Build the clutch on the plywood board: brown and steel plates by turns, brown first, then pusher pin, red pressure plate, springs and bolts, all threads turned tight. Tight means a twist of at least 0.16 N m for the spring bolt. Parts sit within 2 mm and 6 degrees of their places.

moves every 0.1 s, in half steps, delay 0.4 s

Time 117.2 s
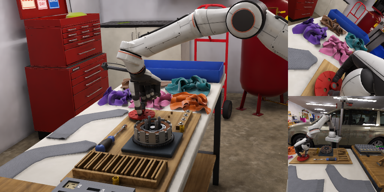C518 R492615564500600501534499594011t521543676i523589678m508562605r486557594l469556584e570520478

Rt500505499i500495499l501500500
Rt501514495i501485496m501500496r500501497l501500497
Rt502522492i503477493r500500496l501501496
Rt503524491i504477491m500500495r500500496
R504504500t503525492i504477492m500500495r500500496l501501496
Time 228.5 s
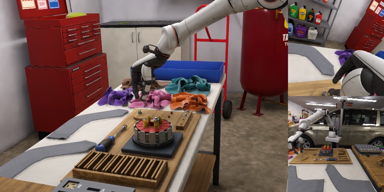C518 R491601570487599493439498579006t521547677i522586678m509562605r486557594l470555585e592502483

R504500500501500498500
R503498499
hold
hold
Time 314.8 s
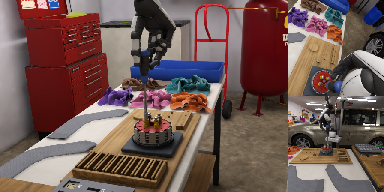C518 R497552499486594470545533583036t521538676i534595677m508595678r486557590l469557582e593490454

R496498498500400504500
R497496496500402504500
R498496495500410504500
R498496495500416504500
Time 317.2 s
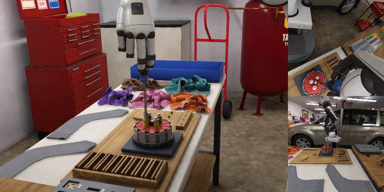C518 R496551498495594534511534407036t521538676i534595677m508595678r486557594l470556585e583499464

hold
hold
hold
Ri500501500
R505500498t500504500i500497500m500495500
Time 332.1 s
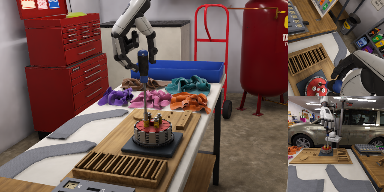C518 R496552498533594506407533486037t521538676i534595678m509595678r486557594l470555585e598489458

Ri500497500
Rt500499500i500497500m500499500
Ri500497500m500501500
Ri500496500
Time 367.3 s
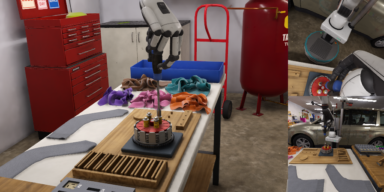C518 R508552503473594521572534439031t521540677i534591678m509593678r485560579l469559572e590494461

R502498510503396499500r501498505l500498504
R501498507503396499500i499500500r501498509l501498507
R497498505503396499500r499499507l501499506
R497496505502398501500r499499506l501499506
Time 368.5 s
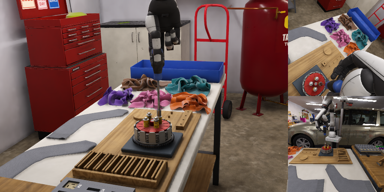C518 R508552504507594467486534593036t521538677i533595678m509595677r486557594l470555584e607484452

R498496495500414504500
R500498496500414504500
R501498494499414502500
R502498492499416502500
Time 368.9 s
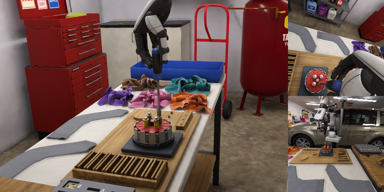C518 R507552504525594477434534567036t521538677i533595678m509595677r486557594l470555584e609483452

R503498495499416502500
R505498494497414501500
R503500493497414501500
R505500494497414501500
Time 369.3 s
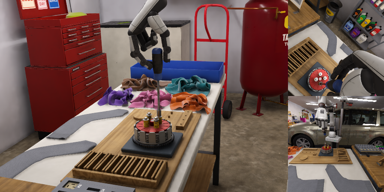C518 R507552503534594500406534505036t521538677i533595678m509595677r486557594l470555584e607484455

R506498496498426499500
R506498496498442499500
R504498497498466499500
hold
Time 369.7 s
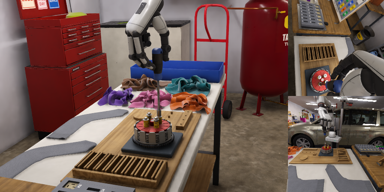C518 R507552503528594518418533453036t521538677i533595678m509595677r486557594l470555584e603486458

hold
hold
hold
hold
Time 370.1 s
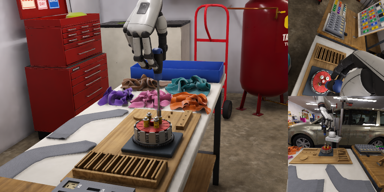C518 R507552503520594527440533427036t521538677i533595678m509595677r486557594l470555584e599489461

Rt500505500i500496500m500496500
Ri500495500
R503498499501500498500t500505500i500495500m500496500
R503498499501502498500t500500499i500500499m500496501
R500498500498518499500t500507498i500496499m500498499
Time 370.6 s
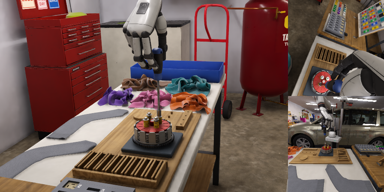C518 R507552503520594526440533427034t521539677i533594678m509594678r486557594l470555584e599489461

R499498502500538500500t502519495i499491498m500494497r500501497l501501497
R500498504500560500500t502528492i498487497m499490495r500500496l501501496
R500498504502578501500t503530490i498485495m499487494r500500496
R501498507502586501500m499486494r500500496l501501497
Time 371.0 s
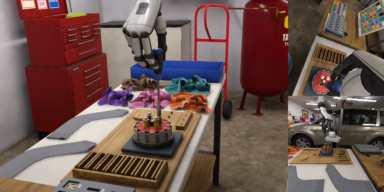C518 R507552503522594526439534429031t521539677i534592678m509590678r486557594l470555584e598489461

R503498508502586501500m500485494r500500496l501501497
R503498508504584502500r500501496l500501497
R504498506504586500500r500501496l500501497
R506498505503586499500
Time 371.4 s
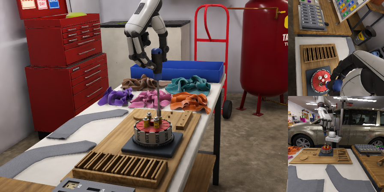C518 R507552503532594512412534467027t521543676i534590678m508591678r486557589l470557580e602487459

R506498505503584499500r500501496l500501497
R508498506503586499500
R509498504503588499500r499501497l500501497
R510498503501590498500
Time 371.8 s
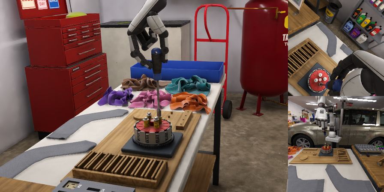C518 R507552504532594490410534527027t521543676i535590678m509591678r486558584l470558576e607484455

R510498503501588498500t504528491i497485496r499502498
R511498501501588498500
R512498499499590497500
R510500498499582497500
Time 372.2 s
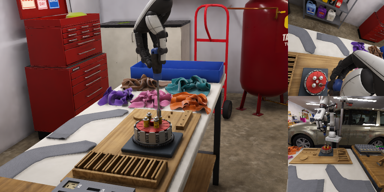C518 R507552504516594471453533582026t521544676i535591678m509591678r486559580l469559572e610483452

R508500497499568497500
R508498497497560496500
R506498496497558496500
R506500496496558498500
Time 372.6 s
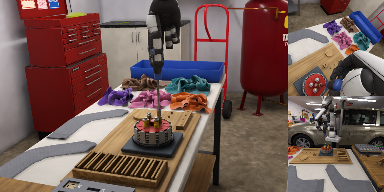C518 R508552504496595468507532594026t521544676i534591678m509591678r485560579l469560572e608483451

R507500495496558498500
R507500495496558498500
R505500494496560498500t510528491m499483493
R504500495496546498500
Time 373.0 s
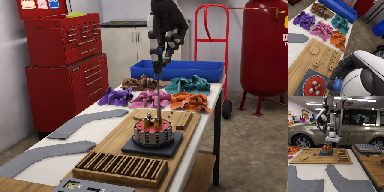C518 R508552504481595474553532578026t518543676i534590678m509592678r485560579l469560572e603485452

Rt513528491
R504498497496506500500
Rt516528491
Rm498483493
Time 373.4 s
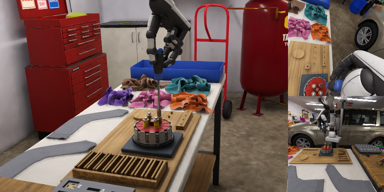C518 R508552504473595484580532552026t514544676i535589678m510592678r485560579l469560572e598488454

R504498497t508513497i498494498m499492497
Rt499500500i500501500m501500500
R504498497t500499500m501501500
R504498497496504503500t501499500i500502500m500502500
R503498499496490503500t501499500i500502500m499502500
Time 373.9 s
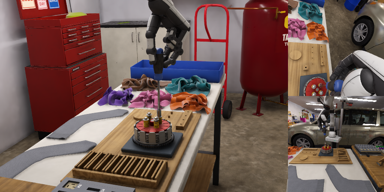C518 R508552504473595483580532550026t514544676i535589678m509592678r485560579l469560572e597488454

R502498501497466501500t501498500i500503500m500503500
R500498504499438502500t501497500i500503500
R497498505501414503500t500498500m500501500
R497496505501398503500t503499500i499502500m499499500r501497504l499499502
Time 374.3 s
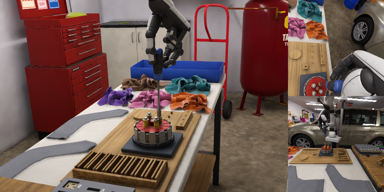C518 R508552503472594481579534552031t514541676i535592678m510595678r485560579l469560572e598488454

R495496502501394503500t505500500i499501500r501497509l500497508
R496496500503396504500t505500501r501497509l500498505
R496496500503400504500t504499501m500499500r500499504l501498507
R496496500503402504500r499500503l502499505
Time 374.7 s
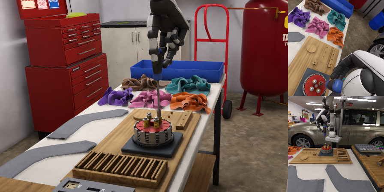C518 R508552503489594467535535587036t515538676i535595678m510597678r486559580l468559573e604485453

R495496497502406505500r499500503l502498504
R497496496502408505500t501500500r500500503l501500502
R500496496500414504500r500500503l500500502
R498498495501414503500
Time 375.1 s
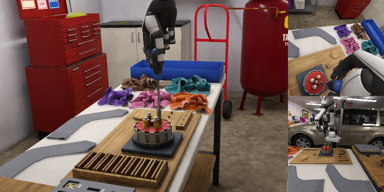C518 R508552503512594467471535589037t520538677i534595678m509596678r486557588l469556580e608484452

R498498495501416503500
R501498494498416504500
R503498493496416503500
R503496495499418502500
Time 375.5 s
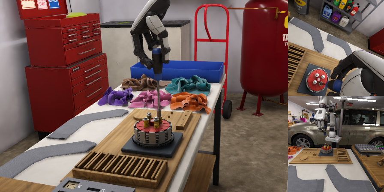C518 R507552503530594483420534550037t521538677i534595678m509595678r486557593l470555584e609483453

R503498493499418502500
R505498494498416499500
R507498495498416499500
R507498495498420499500
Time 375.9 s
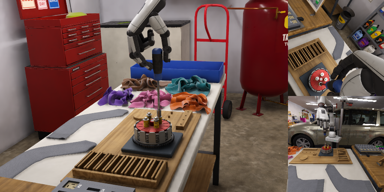C518 R507552503533594504406534492037t521538677i534595678m509595678r486557593l469555585e606485456

R506498496498432499500
R506500496496450498500
R505500498497476496500
R503498499499494497500
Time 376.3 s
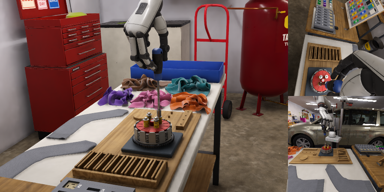C518 R507552503522594526434534432037t521538677i534595678m509595678r486557593l469555585e600488460

hold
hold
Rt500505500i500496500m500496500
Rt500506500i500495500m500495500
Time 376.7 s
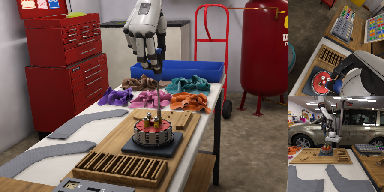C518 R507552503516594529453533419037t521538677i534595678m509595678r486557593l469555585e597490462

Rt500506500i500494500m500495500
Rt500502499i500499499m500499499
Rt501509497i499496498m499496498r500501499l501500498
Rt501516495i499493498m499493497r500500496l501501496
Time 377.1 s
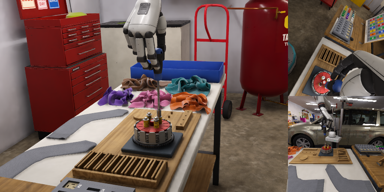C518 R507552503517594529452533419031t521540677i534592678m509592678r486557593l469555585e597490462

Rt501519495i498491498m499491497r500500496
Rr500500496l501501496
R504494502r500500496l501501497
R504488502i499491497r500501496l501501497
R502482496500506500500m500490496r500501496l500501497
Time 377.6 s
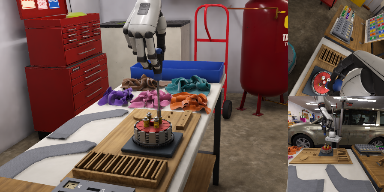C518 R507552503517594529452533419028t521543676i534591678m509592678r486557590l470556582e597490462

R496480489499522502500
R494484481499538502500r500501496l500501497
R491490473498552504500
R491494469497556505500r499501497l500501497
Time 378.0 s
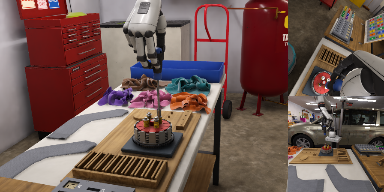C518 R507551503517594529452533419027t521543676i534591678m508592678r486557586l470557578e597490462

R494496475498544504500
R498498486498528504500r499502498
R499500493
R504498497501502503500
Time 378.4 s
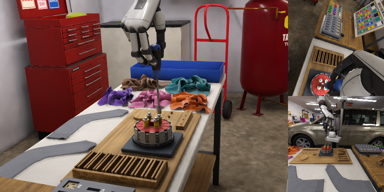C518 R505548498523595521428531438027t521544676i534591678m508592678r486558582l470559574e601487458

hold
R503496499
hold
R504500500502502501500
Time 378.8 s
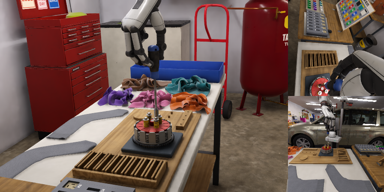C518 R504548495525596515418530451027t521544676i534591678m508592678r485560580l469559573e603486456

R504502500
R504502500501502503500
R504504500
R504506500
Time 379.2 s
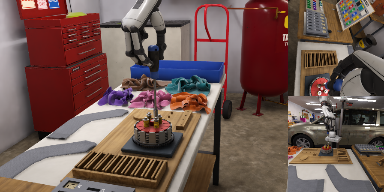C518 R505549495525596516417530452027t521544676i534591678m508592678r485560580l469559573e604485456

R503506499
R503504499
hold
hold
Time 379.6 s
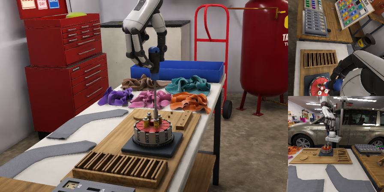C518 R505550495524596516417529453027t521544676i534591678m508592678r485560580l469559573e605485455

R502498501500522500500
R502498501500546500500
R503498504502564501500
R503498504502576501500
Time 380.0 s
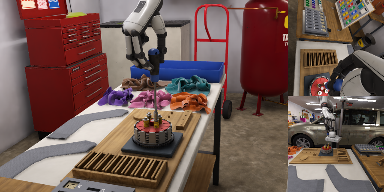C518 R505551495524596516417529453027t521544676i534591678m508592678r485560580l469559573e605485455

R502498505501580503500
R502498505501582503500
R503498504502582501500
R505498504503580499500
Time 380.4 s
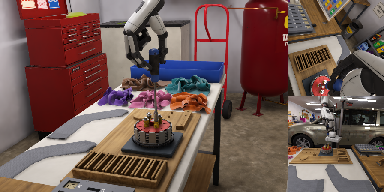C518 R505551495529595504405530495027t521544676i534591678m508591678r485560580l469559573e609483452

R505498504503582499500
R505498504502584501500
R505498503500586500500
R507498503501592498500
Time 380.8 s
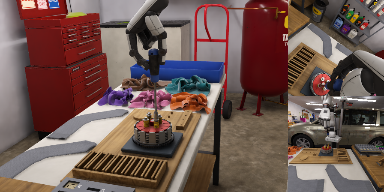C518 R505551495525596486419529552027t521544676i534591678m508592678r485560580l469559573e613482449

R507498503502596496500
R508498502502600496500
R507498499499602497500
R507498499499602497500
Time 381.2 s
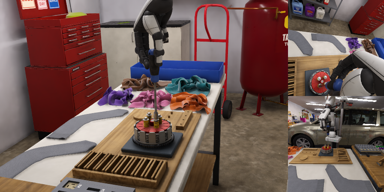C518 R505551495512596474461529587027t521544676i534591678m508592678r485560580l469559573e612482448

R507498499499600497500
R508498497499600497500t503516495i498490497r500501499
R506498496497602496500
R504498495496602498500
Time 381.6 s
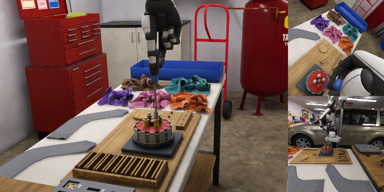C518 R505551495491596473533529590027t521544676i534591678m508592678r485560580l469559573e605484449

R504500495496600498500
R505500494496600498500
R504500495498600499500
R503498495497596501500
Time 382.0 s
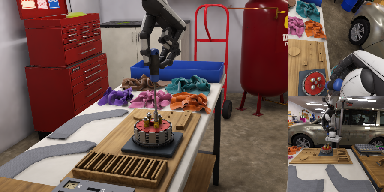C518 R505551495474596487587529541027t521543676i534591678m508591678r486561579l469559573e594489452

R502498496497588501500
R502498496497580501500
R502498496497572501500
R501498498498560504500
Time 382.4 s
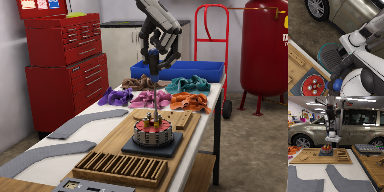C518 R505551495473596509591529470027t521543676i534591678m508591678r486561579l469559572e587495457

R501498498498538504500
R504498502498516504500
R504498502
R502498501499500502500
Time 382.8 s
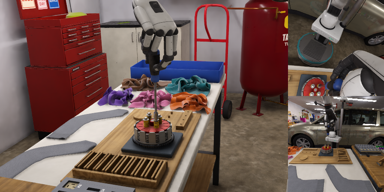C518 R505551495483596523555529422026t521544676i534591678m508591677r486561579l469559572e586496461

hold
Rt502515497i498491498
R504498500502500501500t501507498i499496499m500496498
Rt500500499i501500500m500501500
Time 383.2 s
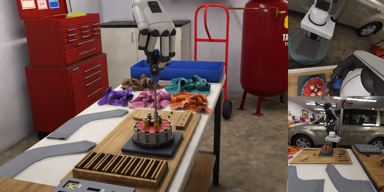C518 R505551495484596524549529418026t521544676i534591678m508591678r486561579l469559572e587495461

R503498499504486502500t500499500i500501500
R504498500505464503500t500499500i500502500m500502500
R509498500505442503500t500499500m500502500
R510498503504420502500
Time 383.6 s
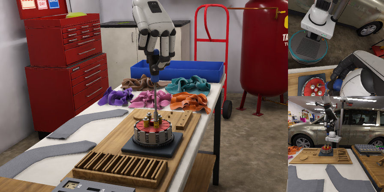C518 R505551495484596525549529418028t521542676i534592678m508592677r486561579l469559572e588495461

R506498505504408502500i500501500
R505498507503402499500
R505498507501398498500i500499500
R503498508501398498500i500499500
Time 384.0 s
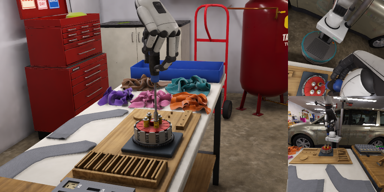C518 R505551495472594518578533446032t521540676i534594678m508594678r486561579l469559572e589493458

R502498510503398499500t500499500r500499502l500499502
R501498507503398499500i500501500r500497504l500500504
R500496504502400501500t500498501m500501500r500498508l500499505
R497496505502398501500r500499506l500500505
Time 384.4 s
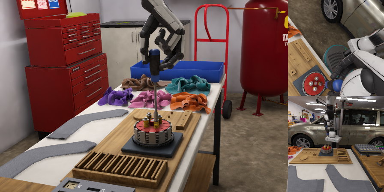C518 R505551495467594493593534516032t521540676i534593678m508594678r486561579l469559572e593490454

R496496505502396501500i500501500l501497506
R494496504502398501500r500500503
R495496502503398504500r500500503l501498504
R496498500502398505500r500500503
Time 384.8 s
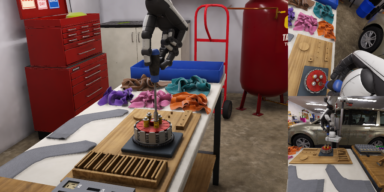C518 R505551495479594474562534571035t521539676i534594678m508595678r486558586l468558577e599487452

R496496498500398504500r500500503l501500502
R496496498500406504500r500500503
R497496496500410504500m501500500
R500496496500412504500r500499502
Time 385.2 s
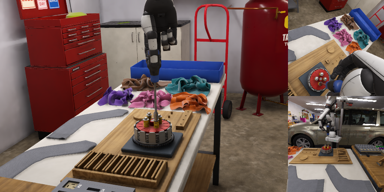C518 R505551495508594467483534593036t521538677i534595678m508595678r486558590l469556583e607483450

R500496496500416504500
R500498496498418504500
R501498494499416502500
R501498494499414502500
